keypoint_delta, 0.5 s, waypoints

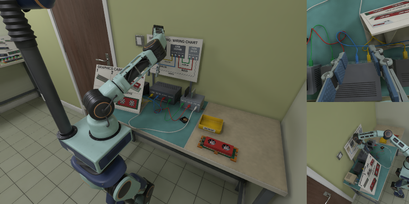R -14 436 1012, -14 93 -34, -92 0 38, 50. Base. Camera 1527, -1 56 83, 100 2 0

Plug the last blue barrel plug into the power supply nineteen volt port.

done
